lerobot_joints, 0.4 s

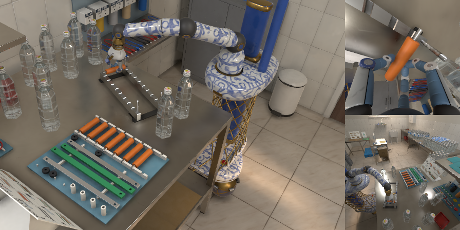R joints 24 63 -46 56 33 66 50, 492 -471 84, -6 -20 -98, -32 -92 21, 18, tips 0 -26 147, 6 11 141, -6 11 141. Torso joints 578. Base. Camera 1681 662 1200, -64 -39 -66, -59 80 9
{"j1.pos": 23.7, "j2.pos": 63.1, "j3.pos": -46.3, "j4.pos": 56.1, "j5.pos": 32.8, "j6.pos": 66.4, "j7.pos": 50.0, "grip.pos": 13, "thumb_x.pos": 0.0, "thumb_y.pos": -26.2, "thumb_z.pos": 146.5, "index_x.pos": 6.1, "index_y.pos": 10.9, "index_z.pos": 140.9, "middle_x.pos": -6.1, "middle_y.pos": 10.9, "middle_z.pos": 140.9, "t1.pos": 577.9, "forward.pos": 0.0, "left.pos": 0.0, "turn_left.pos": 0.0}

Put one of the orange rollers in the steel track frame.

{"j1.pos": 23.1, "j2.pos": 63.2, "j3.pos": -45.8, "j4.pos": 59.4, "j5.pos": 33.2, "j6.pos": 63.4, "j7.pos": 49.0, "grip.pos": 3, "thumb_x.pos": 0.0, "thumb_y.pos": -0.9, "thumb_z.pos": 134.5, "index_x.pos": -5.5, "index_y.pos": -3.0, "index_z.pos": 131.7, "middle_x.pos": 5.6, "middle_y.pos": -3.0, "middle_z.pos": 131.6, "t1.pos": 577.9, "forward.pos": 0.0, "left.pos": 0.0, "turn_left.pos": 0.0}
